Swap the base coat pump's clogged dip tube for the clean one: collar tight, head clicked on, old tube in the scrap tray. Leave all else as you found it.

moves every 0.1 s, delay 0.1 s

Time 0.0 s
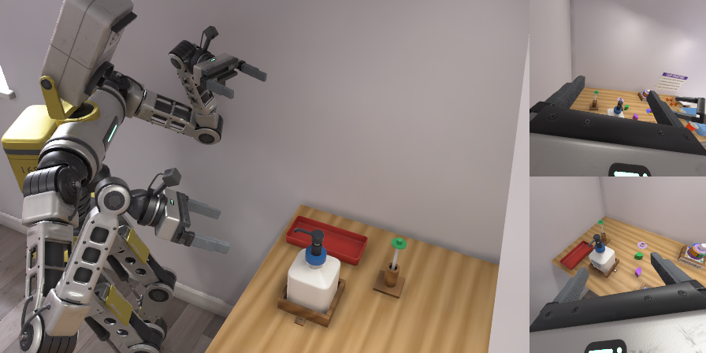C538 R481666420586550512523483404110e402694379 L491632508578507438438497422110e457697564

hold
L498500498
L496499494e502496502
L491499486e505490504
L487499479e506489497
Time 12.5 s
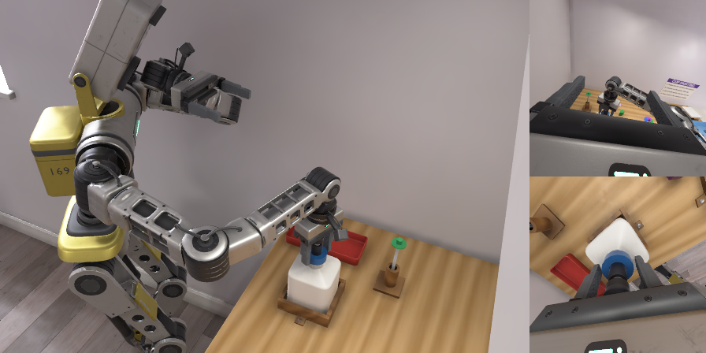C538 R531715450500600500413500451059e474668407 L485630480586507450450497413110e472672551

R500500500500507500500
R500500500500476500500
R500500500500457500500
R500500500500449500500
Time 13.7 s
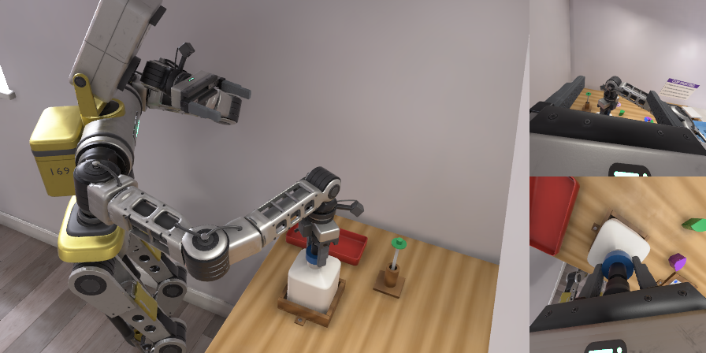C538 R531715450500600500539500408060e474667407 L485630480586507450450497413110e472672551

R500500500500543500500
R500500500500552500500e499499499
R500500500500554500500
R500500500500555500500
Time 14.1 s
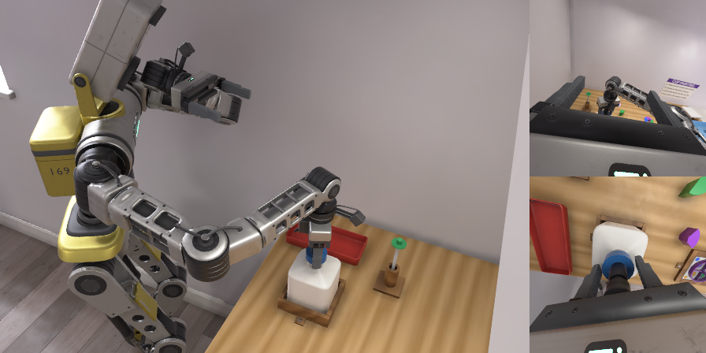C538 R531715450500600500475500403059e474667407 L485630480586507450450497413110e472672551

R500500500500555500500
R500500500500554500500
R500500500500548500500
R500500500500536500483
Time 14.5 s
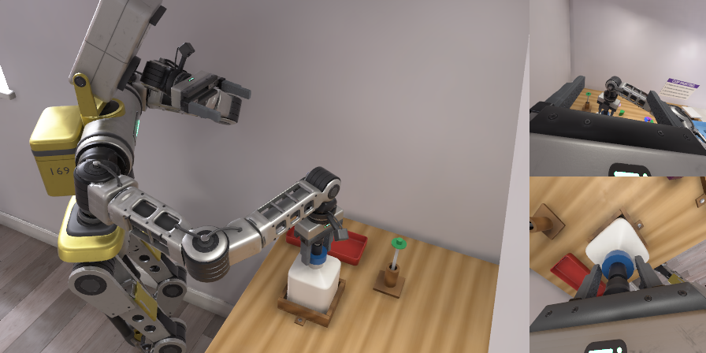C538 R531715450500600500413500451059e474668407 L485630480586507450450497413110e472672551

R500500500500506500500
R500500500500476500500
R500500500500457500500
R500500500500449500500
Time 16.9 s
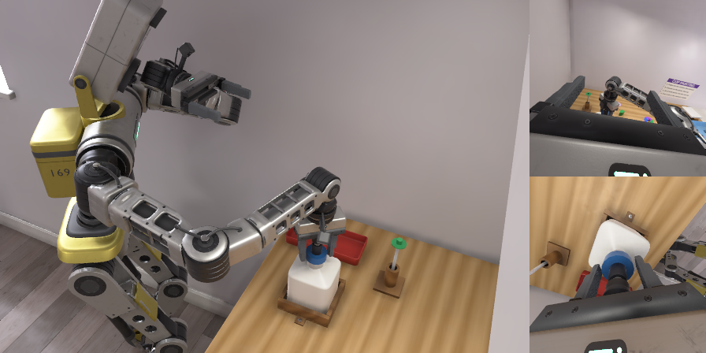C538 R531715450500600500403500478059e474668407 L485630480586507450450497413110e472672550

R500500500500484500483
R500500500500467500500
R500500500500455500500
R500500500500448500500
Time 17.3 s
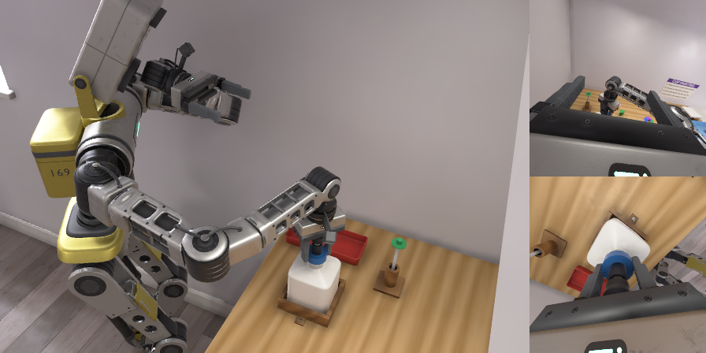C538 R531715450500600500411500455049e474668407 L485630480586507450450497413110e472672550

R500501500500446500500
R500501500500445500504
R500501500500445500500
R500501500500446500500
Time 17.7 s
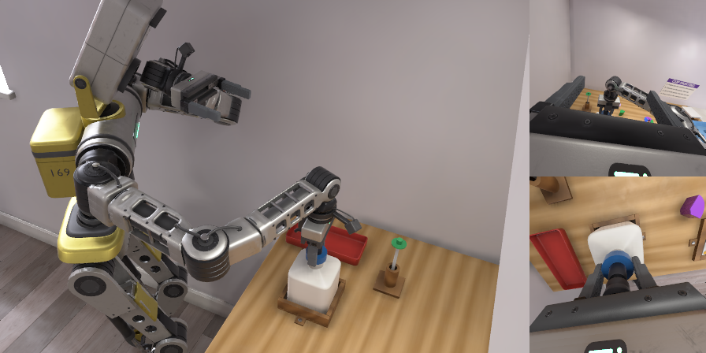C538 R531715450500600500471500404049e474667407 L484630480586507450450497413110e472672550

R500501500500452500500
R500501501500464500510
R500501501500494500500
R500500500500524500500
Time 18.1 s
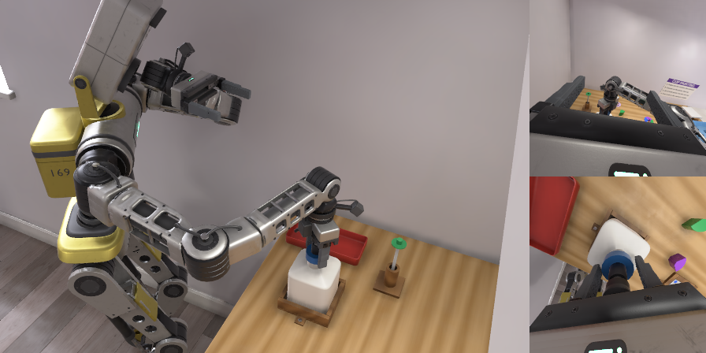C538 R531715450500600500539500408059e474667407 L485630480586507450450497413110e472672550

R500500500500542500500
R500500500500551500500e500498500
R500500500500554500500
R501500499500555500500
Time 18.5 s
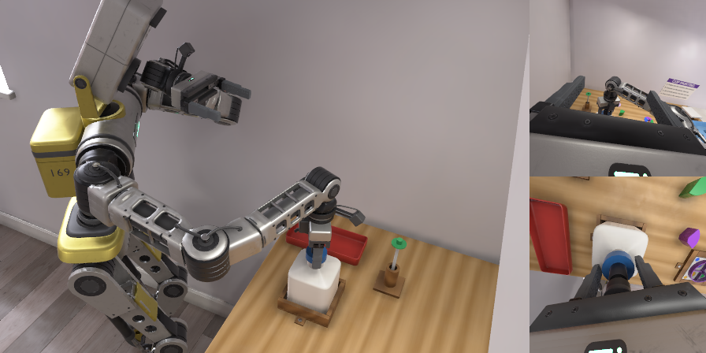C538 R531715450500600500486500401059e474667407 L485630480586507450450497413110e472672550

R500500499500555500500
R500500500500554500500
R500500501500548500500
R500500501500536500483
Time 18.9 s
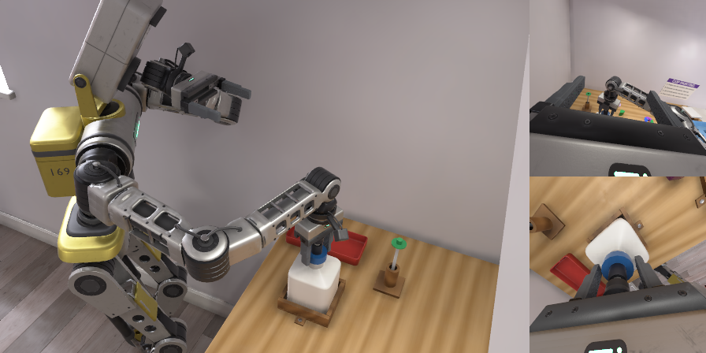C538 R531715450500600500413500451059e474668407 L485630480586507450450497413110e472672550

R500500500500506500500
R500500499500476500500
R500500500500458500500
R500500500500449500500
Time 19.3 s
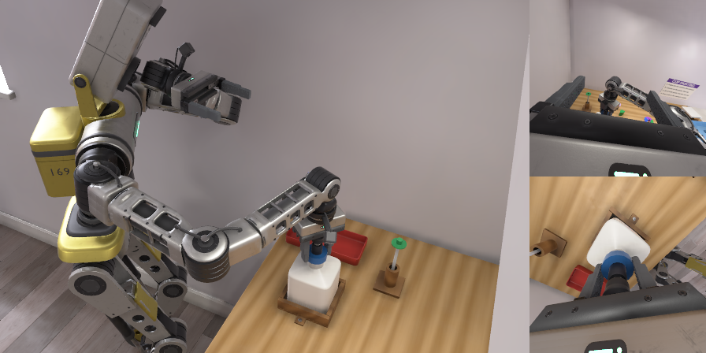C538 R531715450500600500411500454049e474668407 L485630480586507450450497413110e472672550

R500500500500445500500
R500500500500445500504
R501500500500445500500
R501500500500446500500
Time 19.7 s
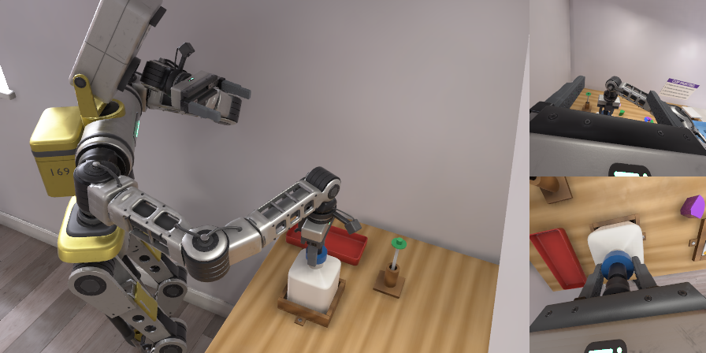C538 R531715450500600500470500404049e474667407 L485630480586507450450497413110e472672550

R501501500500452500500
R501501500500464500510
R501501501500494500500
R500500501500524500500
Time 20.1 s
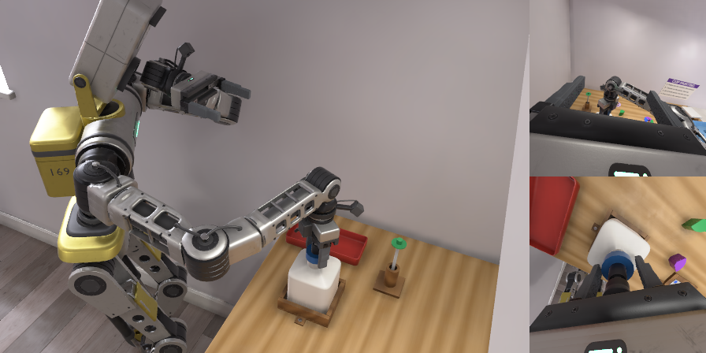C538 R531715450500600500540500408059e474667407 L485630480586507450450497413110e472672550

R499500500500543500500
R500500499500551500500e499499499
R500500499500554500500
R500500500500555500500
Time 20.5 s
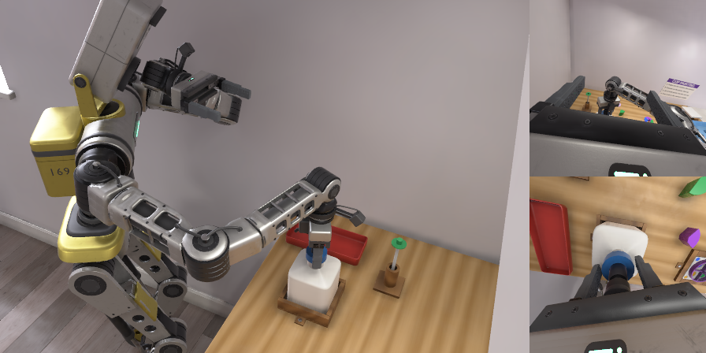C538 R531715450500600500475500403059e474667407 L485630480586507450450497413110e472672551

R500500501500555500500
R500500501500553500500
R500500500500547500500
R500500500500536500483
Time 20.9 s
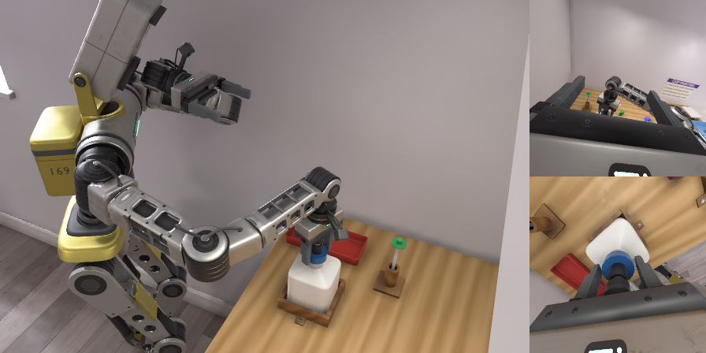C538 R531715450500600500418500443059e474668407 L485630480586507450450497413110e472672551

R500500500500507500500
R500500500500477500500
R500500500500457500500
R500500500500448500500
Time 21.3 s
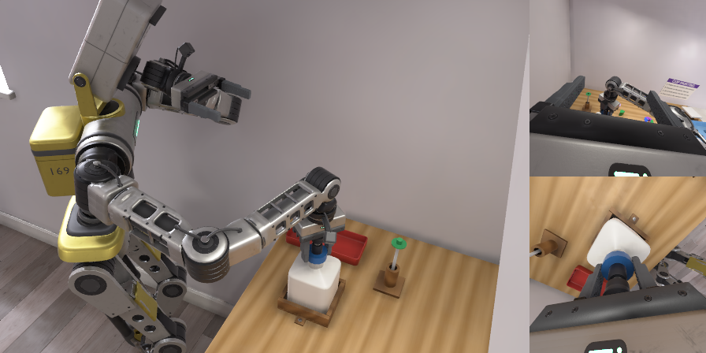C538 R531715450500600500411500455049e474668407 L485630480586507450450497413110e472672551

R500500500500446500500
R500500500500445500500
R500500500500445500500
R500500500500447500500
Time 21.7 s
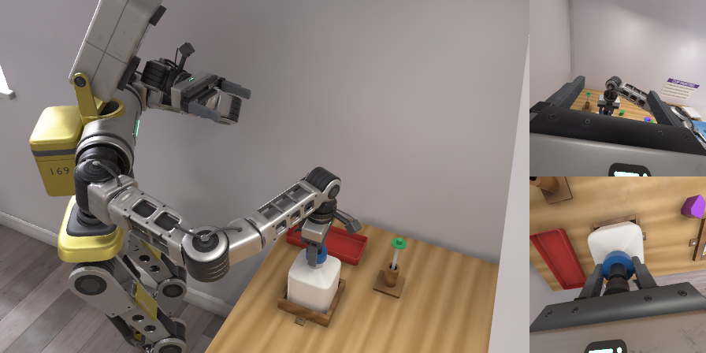C538 R531715450500600500481500402049e474667407 L485630480586507450450497413110e472672551

R500500500500452500500
R500501500500464500510
R500501500500493500500e500496499
R500501500500523500500
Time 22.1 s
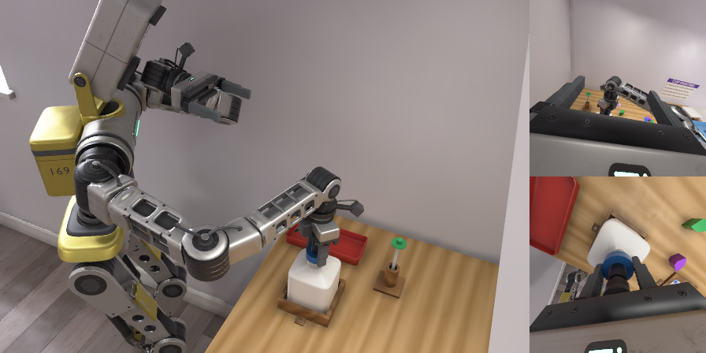C538 R531715450500600500539500408059e474667407 L484630480586507450450497413110e472672550

R500499500500543500500
R500499500500552500500
R500500500500554500500
R500500500500555500500
